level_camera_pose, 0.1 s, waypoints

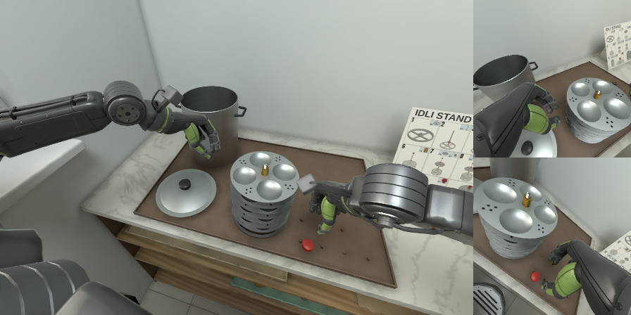R 190 418 242, -8 99 -12, 16 13 98, 44, tips 15 18 124, 23 76 125, 7 76 125, -10 40 66, -22 39 59. L -66 342 393, 45 87 -20, -40 0 -92, 12, tips 15 -33 125, 24 -60 125, 6 -60 125, -10 -40 66, -22 -39 59. Base. Camera 1440, 0 68 73, 100 0 0
R548605310492599488516513598044t500500500i500500500m500500500r500500500l500500500 L483585348545587480460500408012t500500500i500500500m500500500r500500500l500500500 B500500500

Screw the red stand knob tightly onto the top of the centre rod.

R548616310496599483511517598043 L483585348546587480460500408013i500501500r500500499 B500499500
